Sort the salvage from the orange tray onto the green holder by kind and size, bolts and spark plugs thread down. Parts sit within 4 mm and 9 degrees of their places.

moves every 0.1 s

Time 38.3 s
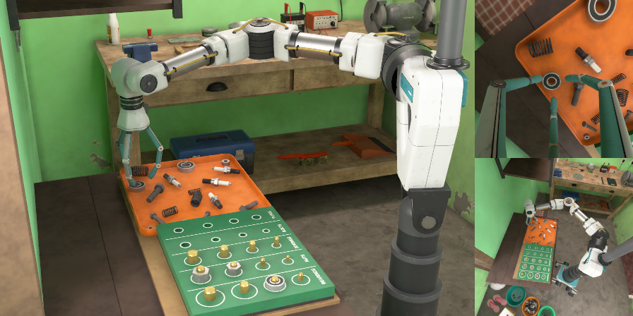C525 R432694645500600500573500431057t500465699i530517699m470517699e519606676

R498500503
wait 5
R501498498
hold
hold
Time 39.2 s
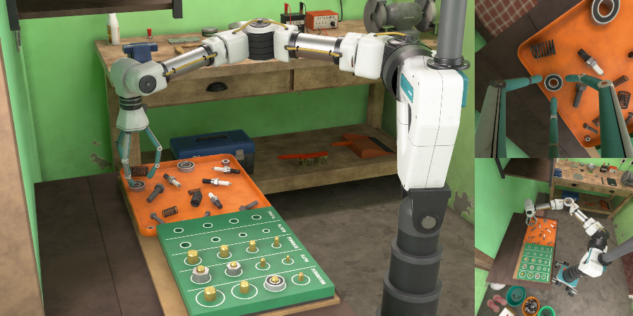C525 R432694646500600500573500432057t500465699i530517699m470517699e518606676

R502503498
R502508499
R502513499
R501514500
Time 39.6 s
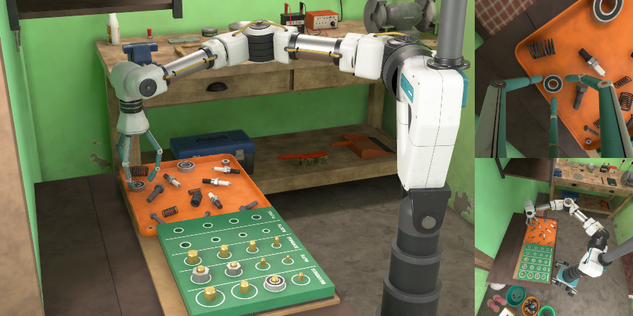C525 R432697646500600500573500432057t500465699i530517699m470517699e518608676

R501513499
R501510499e497506496
Re498503497
hold
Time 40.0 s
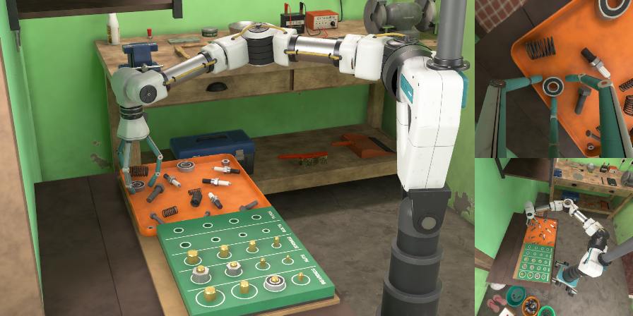C525 R432701646500600500573500432057t500465699i530517699m470517699e518609675

hold
Rt500501500i498499500m502499500
Rt500507500i493496500m507496500
R501499499t500511500i490494500m510494500
Rt500511500i491495500m509495500
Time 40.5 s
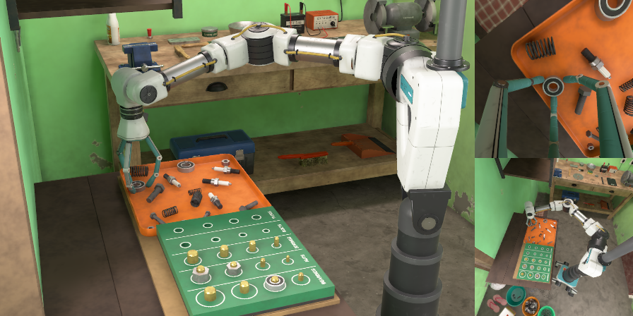C525 R432701646500600500573500432043t500471699i524514699m475514699e518609676

Rt500501500i497499499m503498499
Rt500505498i491495497m509494497
Rt500510496i484491494m516490494
Rt500511497i485491495
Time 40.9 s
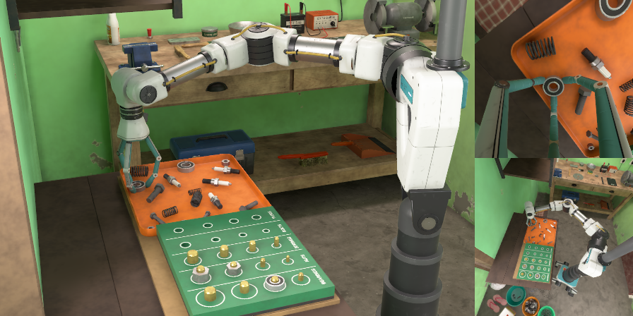C525 R432701646500600500573500432040t500473698i522513699m477514699e518609675

hold
hold
R501491499
R502484498
R505478492500502500500
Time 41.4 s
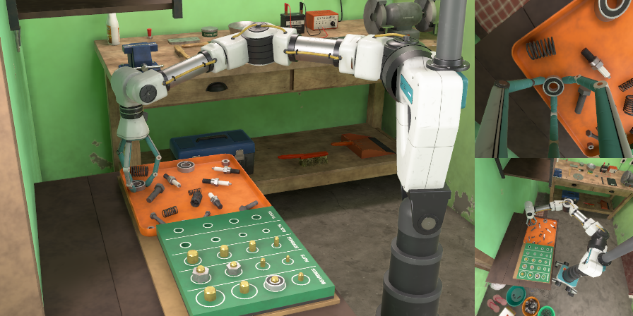C525 R432699646500600500573500432040t500473698i522512699m477514699e518609676

R511475483500503500500
R519473468500505500500e503483503
R527472455500506500500
R532473444500507500500
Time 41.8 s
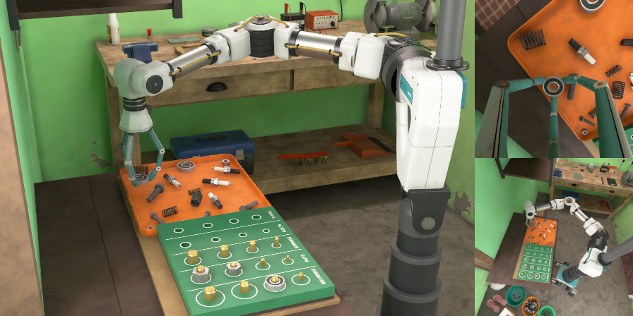C525 R436692638500600500570500428040t500473698i522512699m477514699e519603677

R535477440500507499500
R536480438500507499500e498486492
R536483437500507499500i485493495m514490495e496486488
R537484437500507500500e494487486
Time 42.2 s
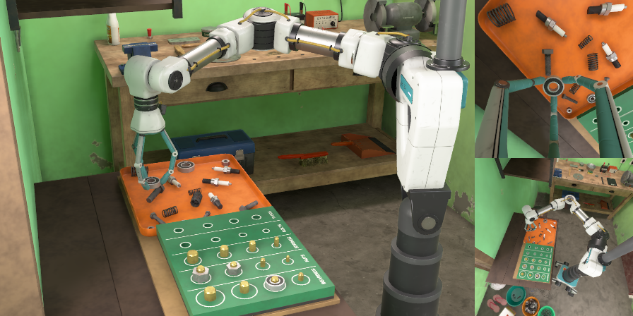C525 R447685619500600500564500423040t500473698i522513699m477513699e519598675

R537487437500507500500e493490482
R536488437500507500500
R536489436499507499500e492490476
R537490436499507499500i487492496
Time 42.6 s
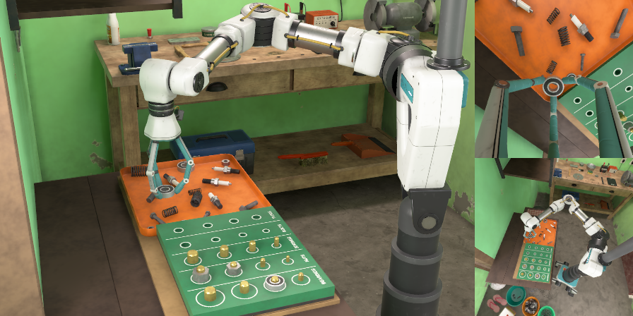C525 R458681599500600500558501418040t500472698i522513698m476513699e516595669

R537491436499507499500
R537492436500507500500
R537494436500507500500e490493462
R537495436500507500500e491493460
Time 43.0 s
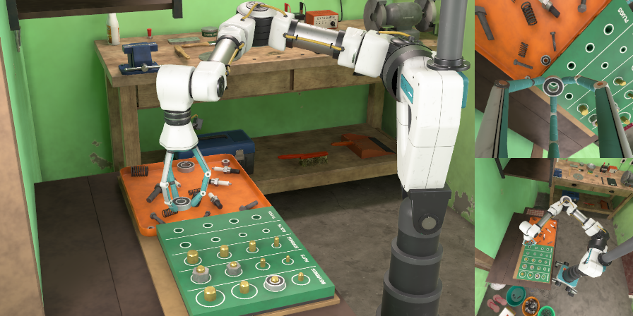C525 R470679578500600500551500414040t500472698i522513699m476513699e513592658

R537496436499507500500e492493458
R537497436499507500500
R537498436499506500500
R537499436500506500500
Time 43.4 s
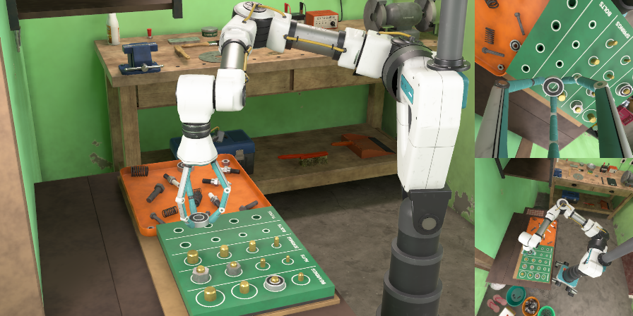C525 R481679558500600500544500410040t500472698i522513699m476513699e511590644

R537500436500507499500e497501448
R537503437500507499500e500499447
R536505437499507500500
R536508437499507500500
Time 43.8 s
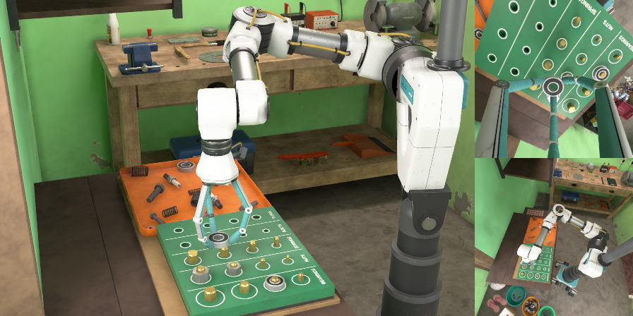C525 R493680538501600500538500407040t500472698i522513699m476513699e510590626

R535511439499507500500
R531514446500507500500
R526516456500506500500
R517512472
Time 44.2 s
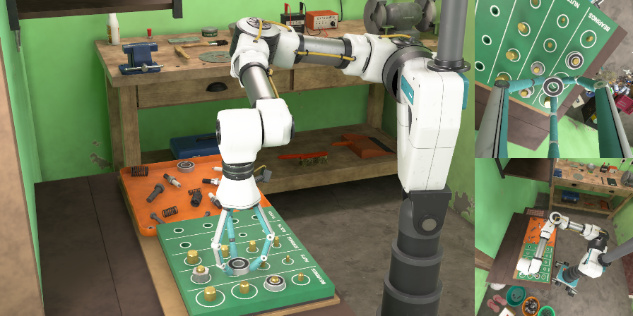C525 R503684520501600500530500405040t500472698i522513699m476513699e512593610

hold
hold
hold
Rt500511497i487491496m515491495
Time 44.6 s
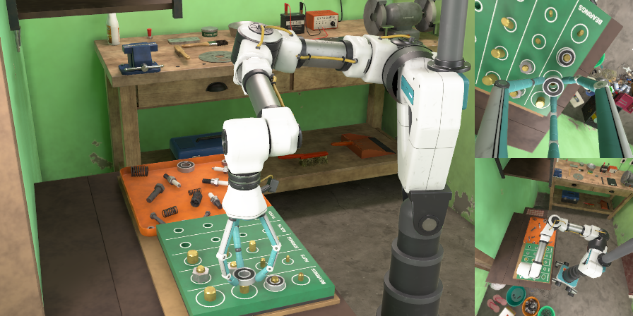C525 R505686517501600500529500404040t500472698i522513699m476513699e513594607

hold
hold
hold
R501499501
hold
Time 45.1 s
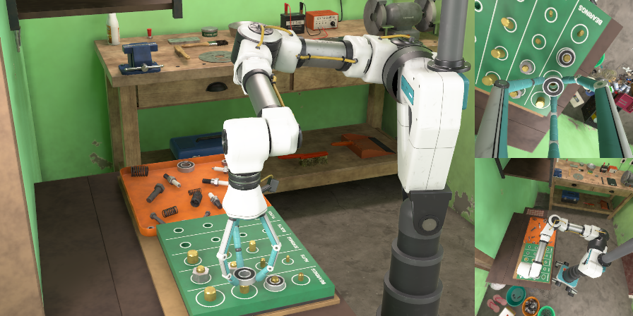C525 R505686517501600500529499404040t500472698i522512699m477513699e513594607

hold
R501499501
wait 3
R500502500
R500504500
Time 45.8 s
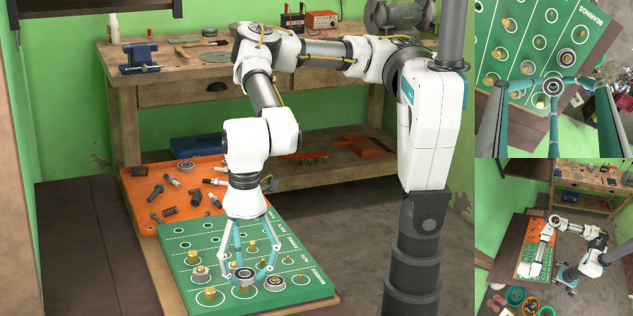C525 R505686517501600500529499404040t500472698i522512699m477513699e513594607

R501507500e500502499
R501508499
R501509499
R501511499
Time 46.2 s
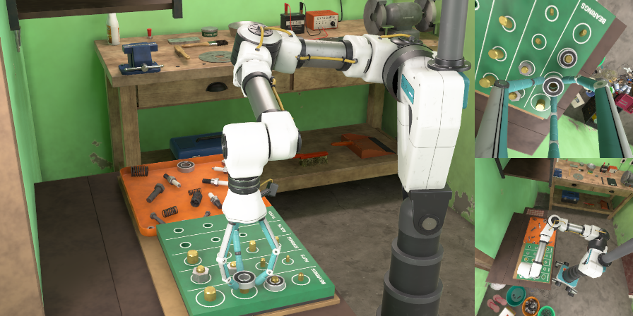C525 R504689517501600500529500404040t500472698i522512699m477513699e513595607

R501511500
R501511500t500508498i489494497m510492497
Rt500503499i496498499m504497499
R501504500t500499500i501500500m499500500
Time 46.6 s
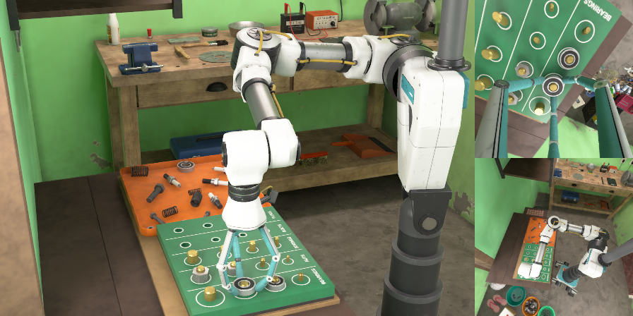C525 R504692517501600500529499404041t500472698i523512699m476513699e512597606

Rt500499500i501500500m499501500
Rt500498500i502501500m499501500
Rt500498500i502501500m498501500
Rt500496500i503502500m497502500
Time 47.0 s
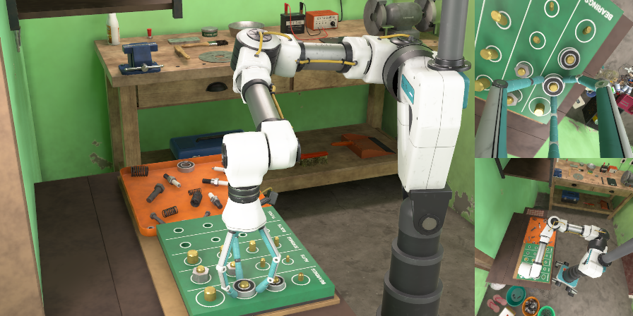C525 R504693517501600500529499404047t500469698i525514699m474515699e512598606

Rt500498500i504503500m497502500
Rt500498500i504503500m497502500
Rt500499501
hold
Rt500499501
hold
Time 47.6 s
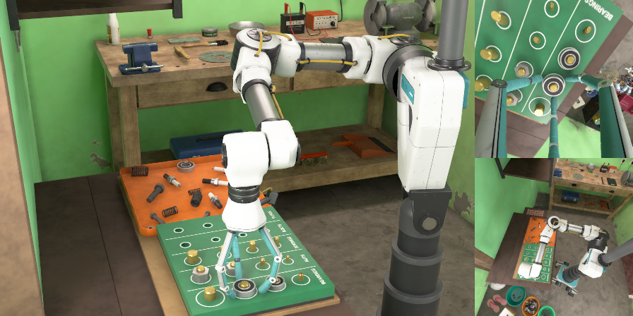C525 R504693517501600500529499404055t500465700i530517699m471517699e512598606

hold
R501490499
R501480501
R499474508500502501500m499501501
R497474519500504501500e498482520
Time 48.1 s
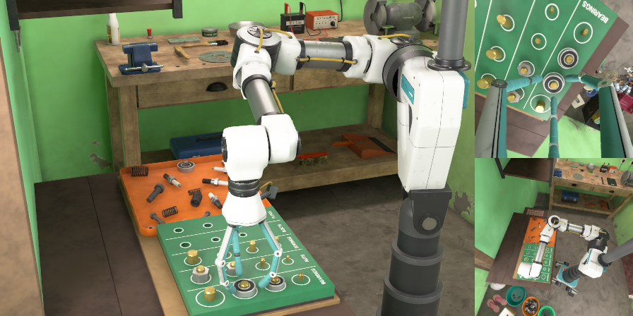C525 R504689518501600500529500404056t500465700i530517699m470517699e512595607

R492477536500508500500e496480536
R488479552500510500500t500497500i503502501m498501500
R485482563500511500500t500493500i507504501m494503500
R484485568501511500500t500493500i506504500
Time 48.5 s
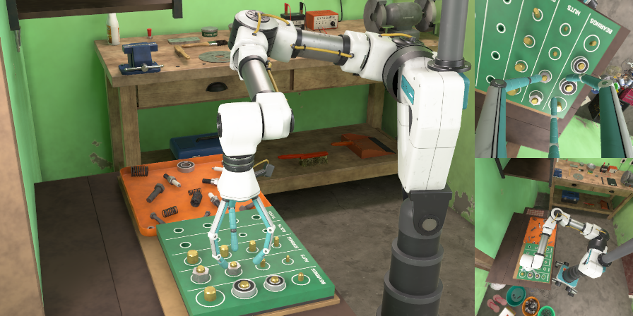C525 R501682531500600499519499402063t500462700i533519700m467519700e511589621

R483489570501511500500e501488564
R483492570501511499500
R483495570500511499500
R483496569500511500500
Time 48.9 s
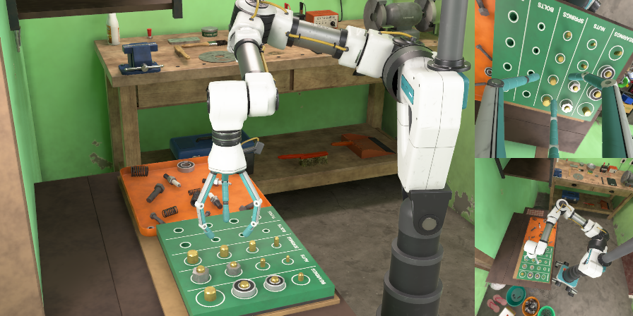C525 R495679554500600499507499400071t500458700i536521699m464521700e512586643

R484498569501511500500e513497562
R484498569501511500500e516496558
R484499569501511500500
R483500569501511500500
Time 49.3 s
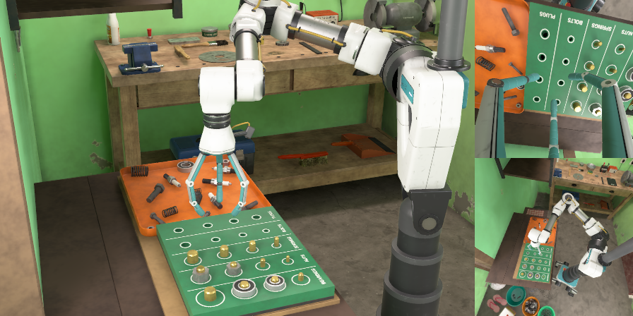C525 R489679577500600499495499400071t500458700i536521699m464521700e516585662

R483502570501510500500
R483502569501510500500e524506552
R483503569501511500500e526506550
R483503569501511500500e527505546
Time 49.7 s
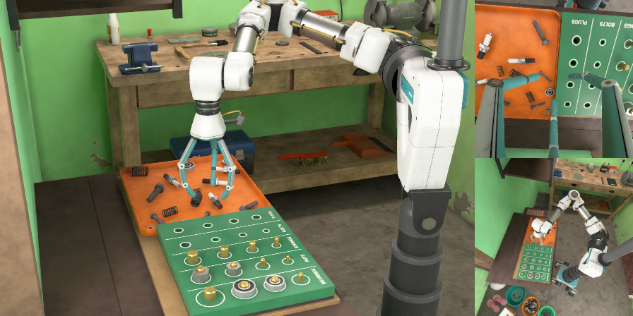C525 R483680599500600499484499401071t500458700i536521699m464521700e524587680

R483504569501511500500e527508543
R483506569501511500500e528509541
R484506569500511500500e528510538
R484507569500511500500
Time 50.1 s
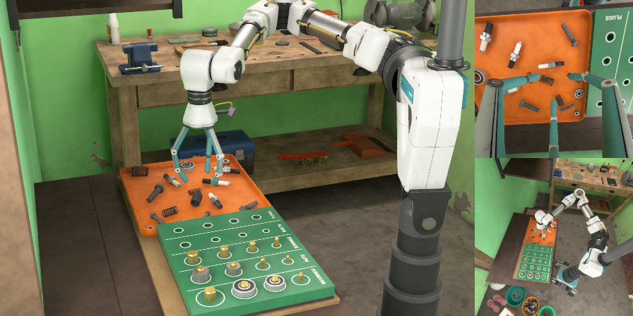C525 R478682622500600500472500404071t500458700i536521699m464521700e533589693

R484508569501511500500
R484510568501510500500
R483511568501511500500e522513524
R483512568501511501500e520513521
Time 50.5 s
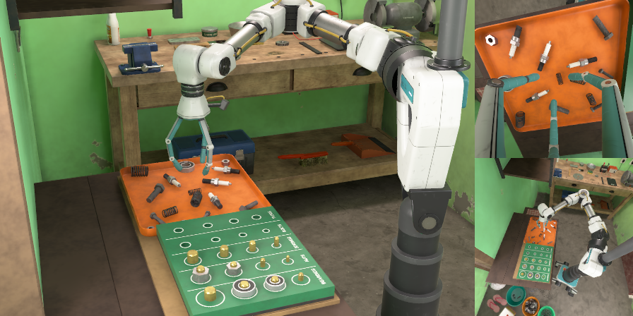C525 R472685644501600499460500408071t500458700i536521699m464521700e541593703

R483514568501511501500e520511519
R484517566501511501500e515513515
R486519557501510500500e512511511
R489518546501509500500
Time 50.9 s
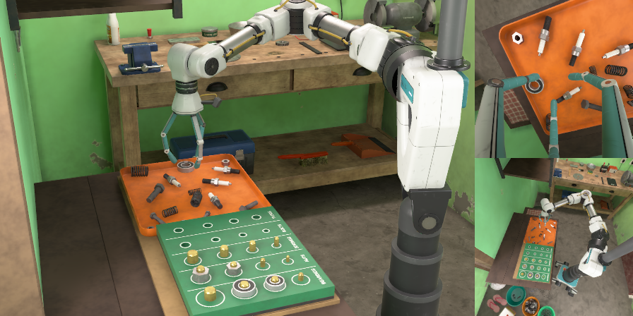C525 R467690666500600500449500414071t500458700i536521699m464521700e546597708

R494513528
R497506514
R500501504500501501500
hold
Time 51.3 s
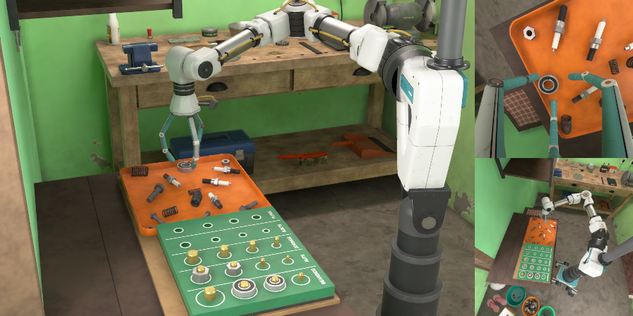C525 R465694673500600500445500416071t500458700i536521699m464521700e547598709

hold
hold
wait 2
R501498497
hold
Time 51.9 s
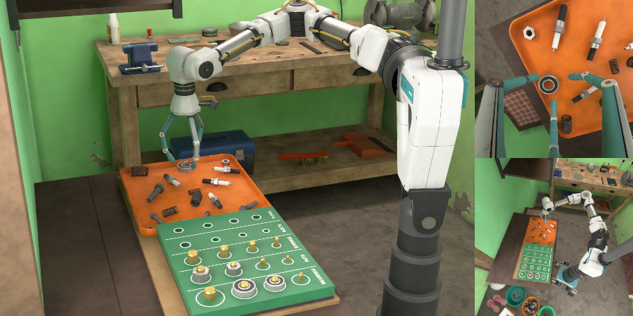C525 R465694673500600500445500416071t500458700i536521699m464521700e547599709

hold
hold
hold
R502503499
R503508498
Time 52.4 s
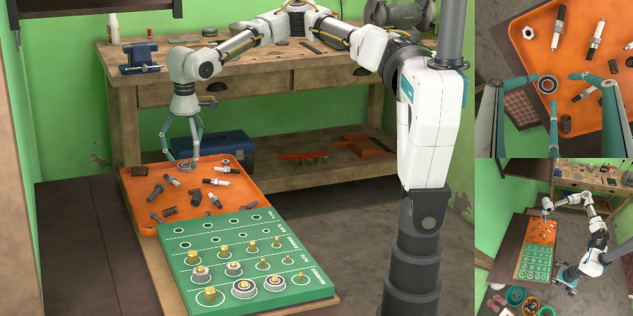C525 R465694673500600500445500416071t500458700i536521699m464521700e547599709

R503513498
R503516499
R502514499
R501511499
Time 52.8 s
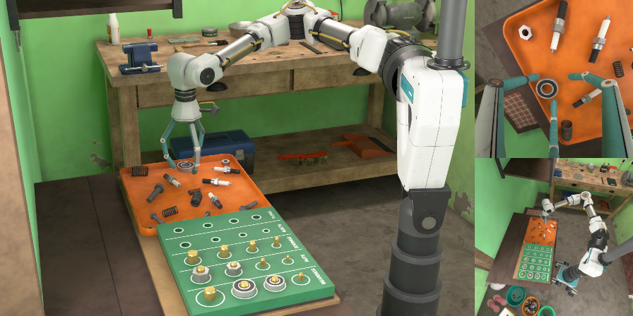C525 R465699673500600500445500416071t500458700i536521699m464521700e547601709

R501506499
hold
hold
Rt500503500i498499500m503499500
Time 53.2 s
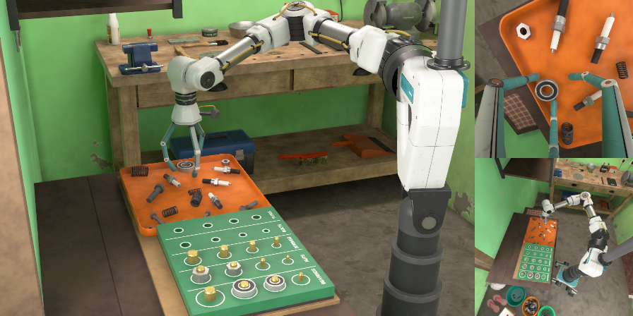C525 R465701673500600500445500416071t500458700i536521699m464521700e546601709

Rt500508500i493496500m508496500
Rt500512500i490494500m510494500
Rt500502500i497498500m503498500
Rt500505499i493496499m508495498
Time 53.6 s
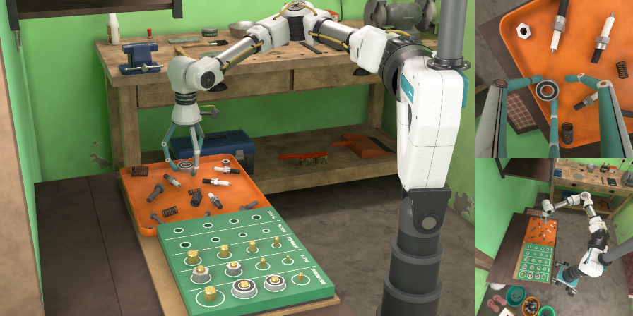C525 R465701673500600500445500416057t500465700i529517699m469518700e546601709

Rt500510497i488493497m515490496
Rt500514497i485491496m517489495
Rt500513497m514488496
Rt500516497i493496498m516483495
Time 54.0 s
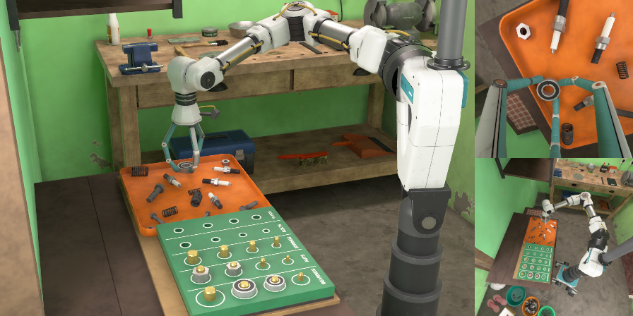C525 R465701673500600500445500416042t500467699i515508696m474520699e546601709

Rm514482495
Rm514481495
hold
Rm514480495
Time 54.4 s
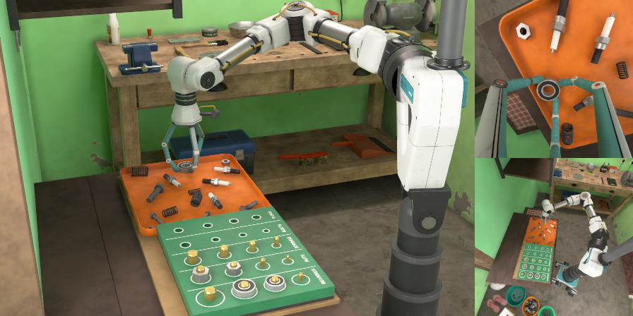C525 R465701673500600500445500416041t500468699i514508696m474520699e546601709

R501494499
R501488499i497499499m513479495
R501480499
R501475499
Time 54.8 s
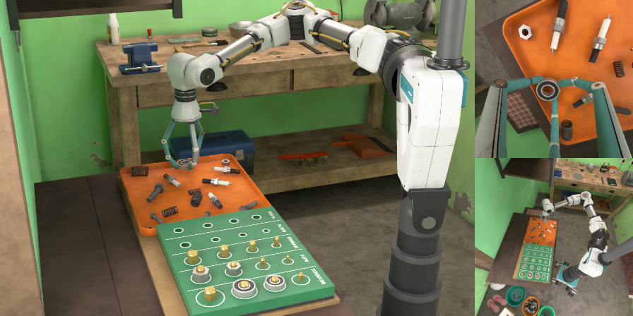C525 R465697673500600500445500416041t500468699i513508695m472519699e547601709

R502474493e501489499
R503478483501499500500
R506481466501498500500
R509484449500497500500i499499500m515479495
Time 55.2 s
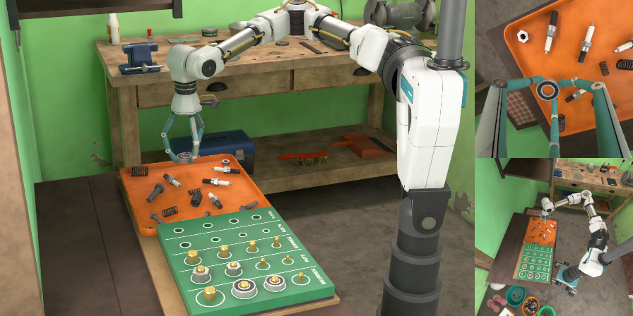C525 R466691667500600500446500416041t500468699i513508695m472519699e546597708

R510485436500497500500e482492484
R512486430500497500500e478489479
R512487427500497500500e475488475
R512489427500497500500e474491473
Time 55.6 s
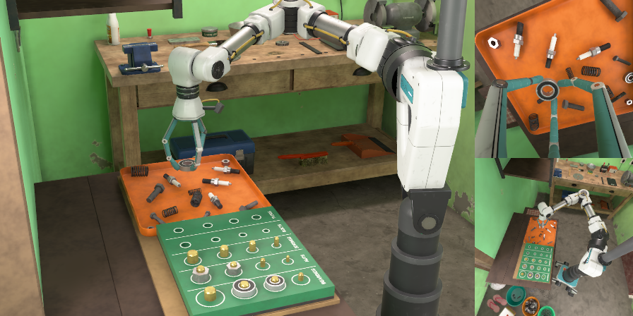C525 R469687645500600500449500414042t500468699i512508695m470518700e540594702

R512490427500496500500e473491470
R512491427i501500500e473494469
R512492427499496500500e472494465
R512492426499497500500i498498499m517481494e472492461
